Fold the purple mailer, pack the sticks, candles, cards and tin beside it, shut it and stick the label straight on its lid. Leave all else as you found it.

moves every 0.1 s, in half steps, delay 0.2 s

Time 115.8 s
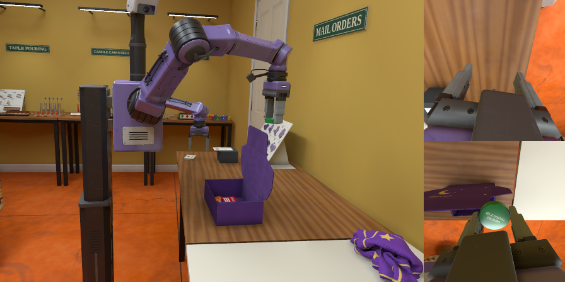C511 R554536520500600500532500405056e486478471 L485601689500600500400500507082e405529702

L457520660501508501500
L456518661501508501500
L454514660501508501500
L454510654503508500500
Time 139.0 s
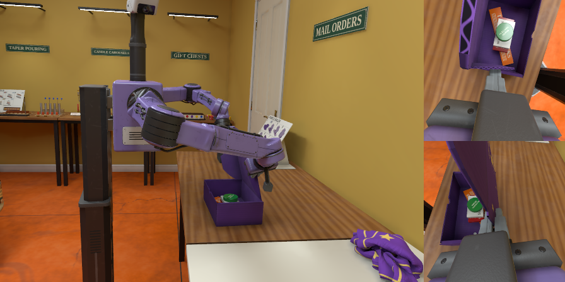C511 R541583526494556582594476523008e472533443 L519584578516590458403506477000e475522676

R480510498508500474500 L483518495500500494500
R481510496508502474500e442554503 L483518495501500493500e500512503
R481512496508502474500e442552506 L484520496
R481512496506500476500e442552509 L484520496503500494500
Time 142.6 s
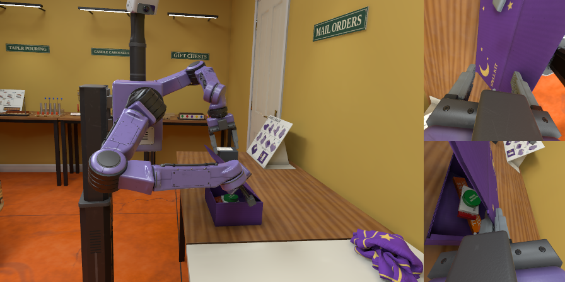C511 R529591524522539589565426516008e438562449 L517569550524597504404524485070e485497627

L473558497e507518490
L484560499e510524490
L499560501
L510554504
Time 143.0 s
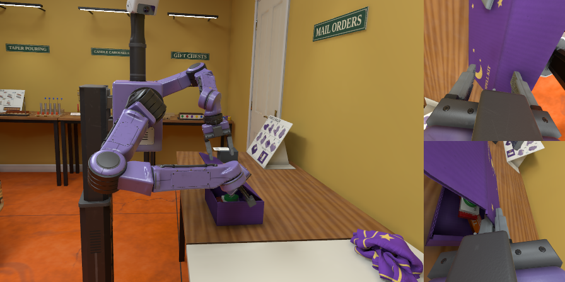C511 R529591524522538590564425516008e437562450 L513576549524597504404524485069e486499626

L520550505500502500495
L524542506
R499498499500500503500 L524536506501500496491
R494504497501500493500 L510532504502500486500
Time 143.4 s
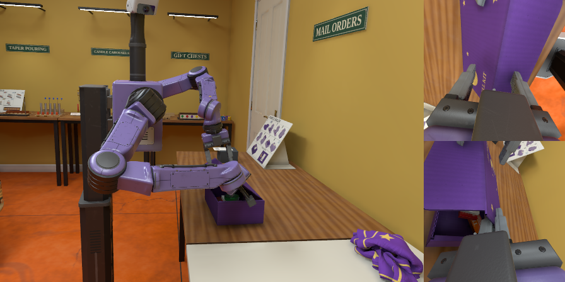C511 R529591524523538590564425516008e437563450 L513584549524597503404524485065e487503625

R487512499504500481500e469516518 L496530502505500474494e495492479
R482518499505498472500e461518521 L487530499505500466500e492484468
R482522499506498467500e461512518 L482534499506500464500e490488461
R484524499506498467500e467510515 L484536499506500464500e493500458
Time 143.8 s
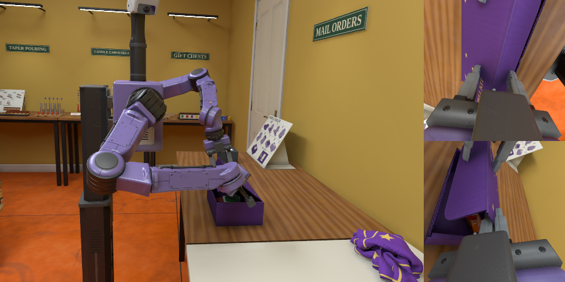C511 R529592523525537590561422515008e435564451 L515589549529596504406529485052e487504623

R487524499506500467512e471508514 L487536499506500467500e497514462
R490516496504500479500e480500506 L494526500503500476500e502518474
R493506488e489486495 L497514500501500487504
R485490461e487462482
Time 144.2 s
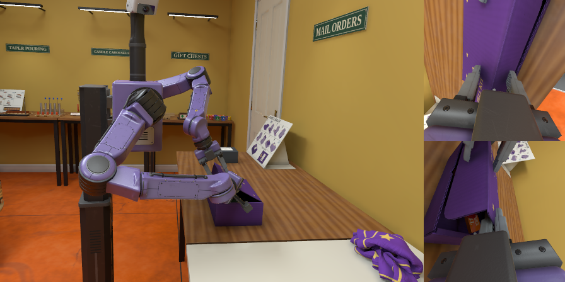C511 R526596523531528591545412512018e429566454 L513595549548587507414549487052e486504617

R476480431e478440474
R469466408e465430476 L499502501501500501497
R467458403e461440486 L499502501500500503500
R476466431e472462495 L494506500498500511503e509522517
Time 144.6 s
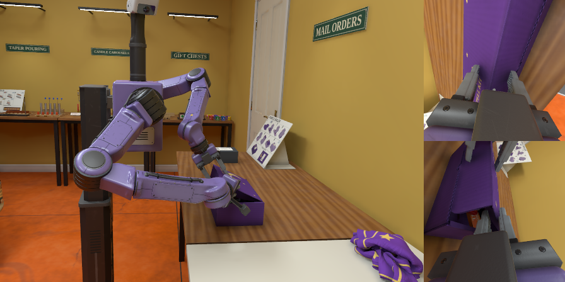C511 R524595518532527591541409512020e426561452 L512596549553584507417554487057e486505615

R487480464 L487512499496498521500e518544533
L483516498494498530500
L480520498494500533507
L480518498494500533500
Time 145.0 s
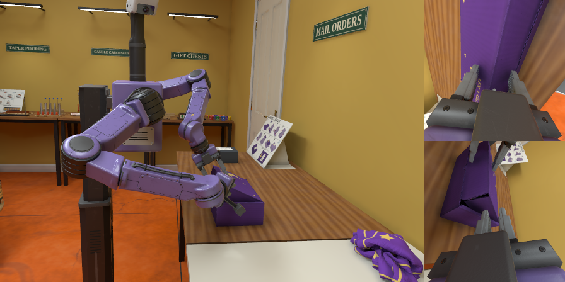C511 R519589505532527591541409512020e420553451 L511597548549587507414550487059e487508618

L481516496494500530500
L481516496495500528500
L481516496495500528509
L479520496494500533500e508542518
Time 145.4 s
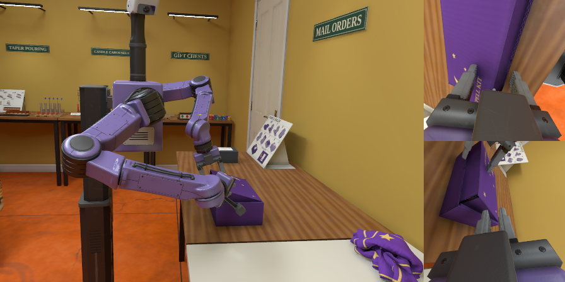C511 R519589505532526591541410512020e421553451 L508600548533594505407533485066e489513622

L477522498494500536500
L480526498493500537500
L486524498494500533500
L493522499495500523500
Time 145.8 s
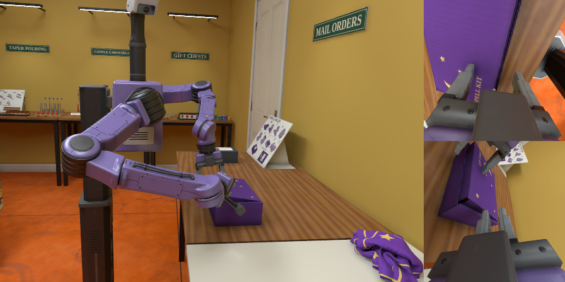C511 R519589505532526591541410512020e421553451 L505603548515599502402515485075e491519625

L497516500
L499510501
hold
hold
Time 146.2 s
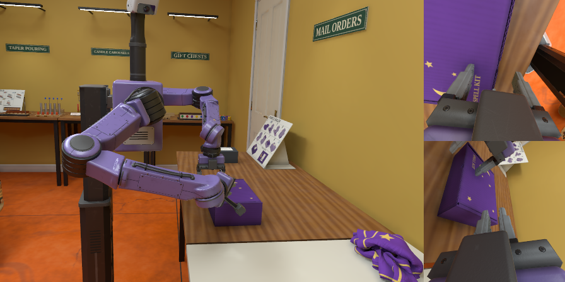C511 R519589505532526591541410512020e421553451 L503606547500600500401500485075e491524626

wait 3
R501500501
hold
hold
R501500501 L499470501
L499432501e499466507
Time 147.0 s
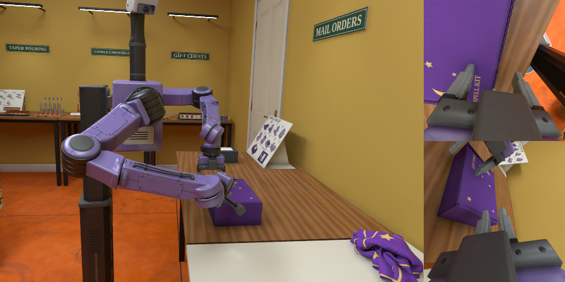C511 R519589505532526591541409512020e421553451 L503606547501600500401501485075e491524626

L500398500e496448513
L497390500500500500481e493442513
L500408500e493450507
L500432500e495464506
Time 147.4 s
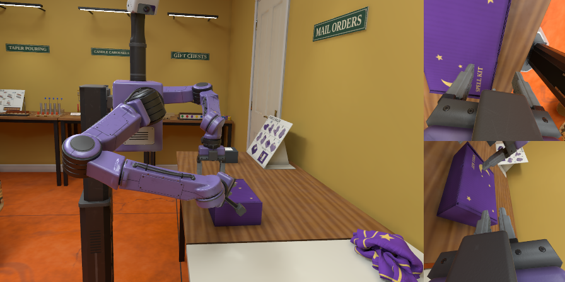C511 R520589505532526591541410512020e421553451 L503596547500600499401500485073e491520628

L500464500
hold
hold
hold
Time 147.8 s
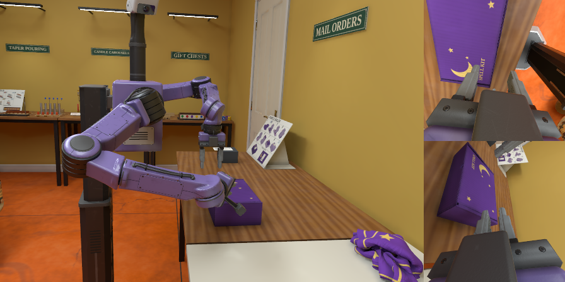C511 R519589505532526591541409512020e421553451 L503585547500600500401500485056e490513629

B500500499
B498500490
B494500474
R497500497 B490500454
L496498496 B487501440
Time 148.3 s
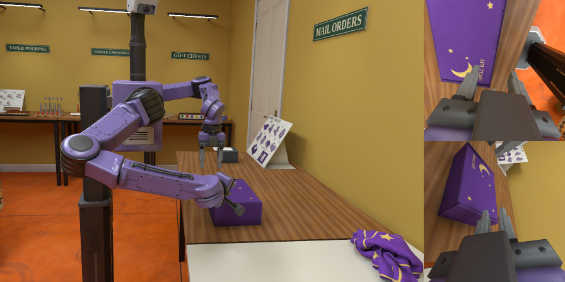C511 R518589503534527590541410511020e420553451 L503585546500600499401500486056e490513628

B485501433
L497498497 B484501433
B486501440
B489501450
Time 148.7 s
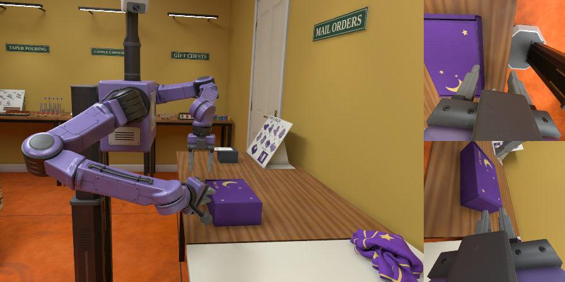C511 R500590486548526584542410504020e397553451 L492584531500600500400500503056e494513616

B493500467
hold
R506500503 L504502504
hold
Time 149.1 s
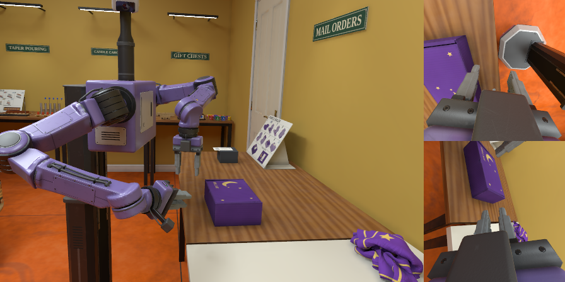C511 R485589475558526577542409499020e376553454 L483584521500600500401501515056e495513603

hold
hold
hold
hold
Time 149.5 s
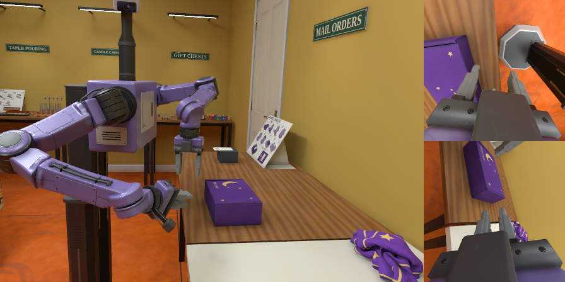C511 R487589476558527577543410499020e376553454 L484585522500600499401500515056e496513603

hold
L505500510
L517506549500500497500
L534510598498498493500e520492593
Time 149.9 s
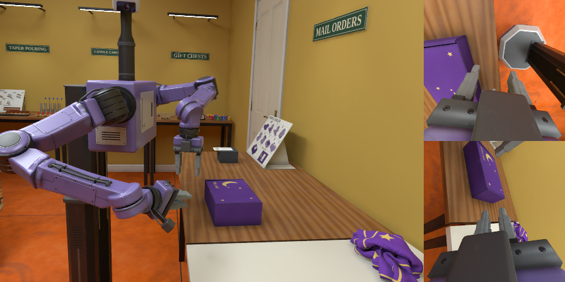C511 R486589476558526577543410499020e376553454 L484585521500600500401500515056e496513603

L547514637498498490500e521492632
L552516652498496490500e513494647
L552516655498496490500e501498651
L551518654501496490500e488500650
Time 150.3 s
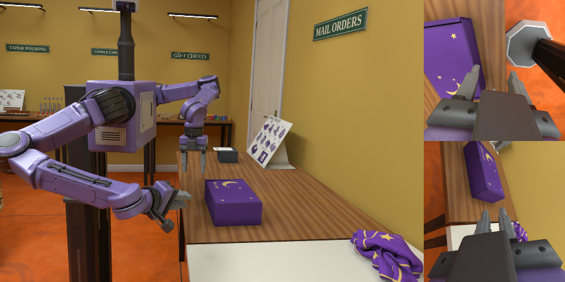C511 R486589475558526577543409499020e376553454 L489586537504600498401504515056e498511615

L548518651501498490500e475508652
L546518653501498487500e461512650
L548518654501496487500e447518650
L546518655501496487500e431520647
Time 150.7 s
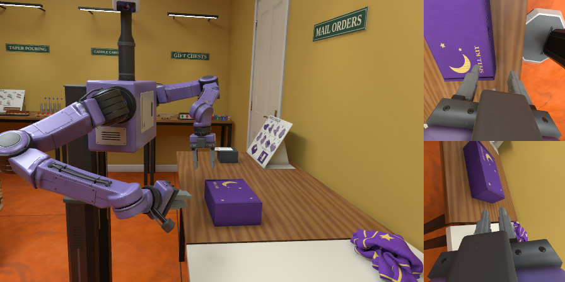C511 R486589476558526577543410499020e376553454 L498589562510599497401510513056e498512641

L545520657501496487500e416530643
L543520656500496486500e399532638
L541520656501496484500e384540630
L536522657501494484500
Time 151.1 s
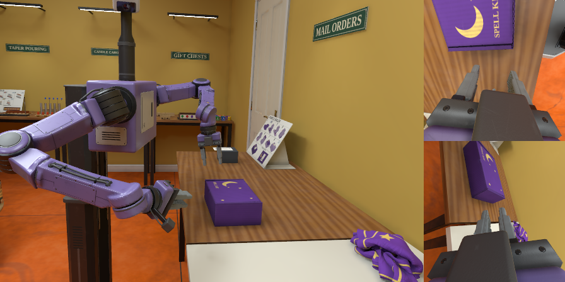C511 R486589476558526577543410499020e376553454 L506592588518598497402518510056e487515667

L534522657502494483500
L532522659501494482500
L529522659501494482500
L525522660501494479500
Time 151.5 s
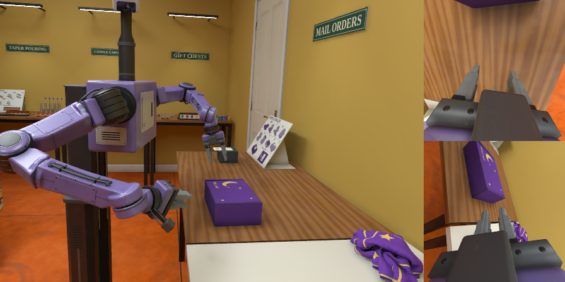C511 R486589476558526577543410499020e376553454 L513596614527596497404527507056e467522688

L518522659501494479500
L512524659501494476500
L504522660502492474500
L497522659502492472500e358522491
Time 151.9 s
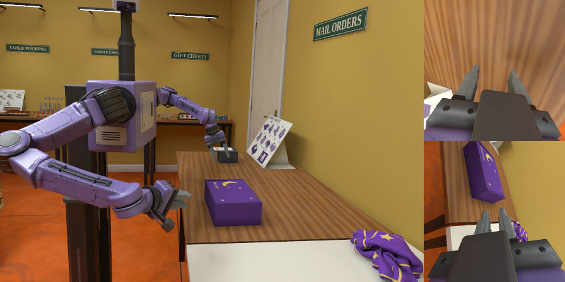C511 R486589476558526577543410499020e376553454 L518599640538592497408538504056e441528698

L488518659502490469500
L478516658502490466500
L469512657502490466500
L457508654503490465500
